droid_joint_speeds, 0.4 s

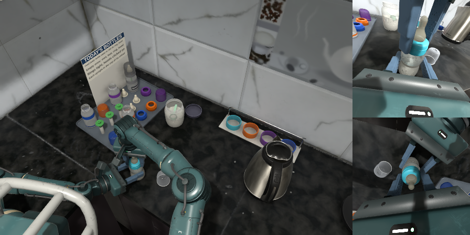R joints 103 -7 -105 64 109 -82 53, 476 99 96, 0 0 -100, -25 97 0, 45. L joints 50 57 -85 126 -25 -41 -91, 475 100 49, 84 -49 -24, -51 -86 0, 50. Torso joints 356. Base. Camera 47 -276 998, 58 27 -77, 40 -92 -2

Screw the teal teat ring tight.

[0.11, -0.03, -0.17, 0.00, 0.20, 0.11, 1.95, 0.66, 0.01, 0.00, 0.00, 0.00, 0.01, 0.00, -0.01, 0.61, -0.003, 0.000, 0.000, 0.000]
